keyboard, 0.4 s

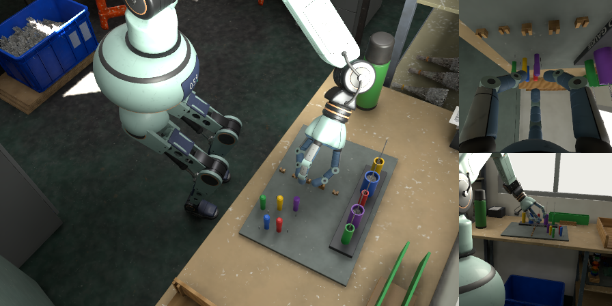R 119 815 522, -42 71 -57, 48 -36 -80, 32, tips 0 -24 146, 21 12 146, -21 12 146. Base. Camera 905, -6 80 59, 100 8 0

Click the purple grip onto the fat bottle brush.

> a9 f12 s14
